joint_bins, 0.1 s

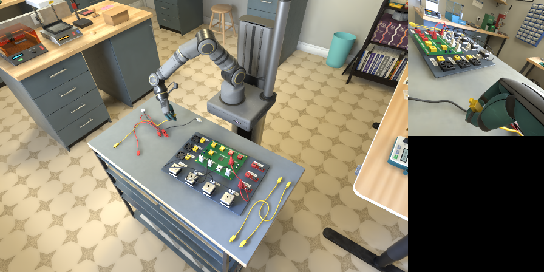R joints 18 29 -28 107 58 74 -98, 400 -128 895, -22 36 -91, 86 52 0, 0, tips 12 34 104, 14 42 105, 6 37 56. Torso joints 508. Base. Camera 1007 602 1758, -51 -45 -73, -62 78 -5

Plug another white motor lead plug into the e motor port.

131 132 128 123 123 135 121 0 128 127 129 128 128 128 128 128 127 128 128 128 128
